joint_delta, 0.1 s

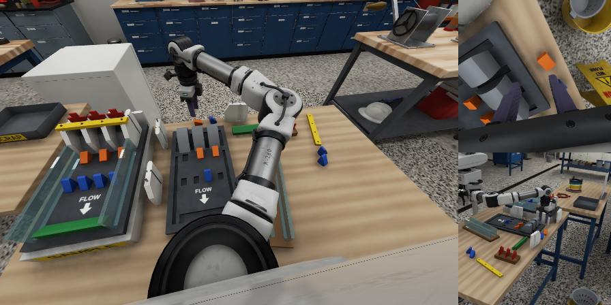R joints 39 100 -82 82 -81 98 -28, 813 33 108, 0 1 -100, 96 -29 0, 44. Torso joints 523. Base. Head -10 52. Camera 244 -14 508, 61 -11 -78, -18 -98 0

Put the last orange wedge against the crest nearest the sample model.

R479481490463474490294500
